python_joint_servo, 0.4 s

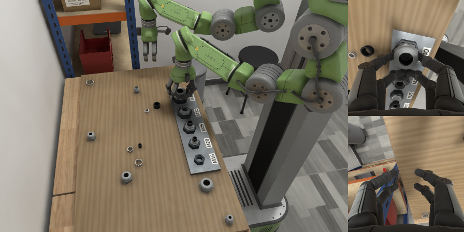R joints 21 -27 85 52 125 141 25, 438 -338 98, 0 0 -100, 19 98 0, 37, tips 19 -26 147, 18 27 146, -18 26 146, -18 -26 147. L joints -48 -26 82 47 47 -130 105, 345 -95 60, 0 0 -100, -98 -18 0, 44, tips 18 30 146, 18 -30 146, -18 -7 140, -18 7 140. Torso joints 773. Base. Camera 547 740 832, -14 -68 -72, -98 19 1
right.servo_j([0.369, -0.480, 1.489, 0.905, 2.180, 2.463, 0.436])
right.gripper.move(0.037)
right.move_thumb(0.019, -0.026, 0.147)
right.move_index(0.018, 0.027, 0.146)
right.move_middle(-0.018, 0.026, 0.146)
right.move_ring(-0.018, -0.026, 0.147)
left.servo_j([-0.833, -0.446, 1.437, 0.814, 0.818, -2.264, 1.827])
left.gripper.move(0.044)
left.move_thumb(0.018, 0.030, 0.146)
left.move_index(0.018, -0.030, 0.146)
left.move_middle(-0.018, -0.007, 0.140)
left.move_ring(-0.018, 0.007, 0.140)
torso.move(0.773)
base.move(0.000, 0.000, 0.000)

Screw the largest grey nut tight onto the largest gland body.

right.servo_j([0.369, -0.476, 1.487, 0.901, 2.180, 2.463, 0.435])
right.move_thumb(0.019, -0.026, 0.146)
right.move_ring(-0.018, -0.027, 0.147)
left.servo_j([-0.811, -0.323, 1.276, 0.889, 0.869, -2.334, 0.902])
left.gripper.move(0.029)
left.move_thumb(0.018, 0.010, 0.141)
left.move_index(0.018, -0.006, 0.139)
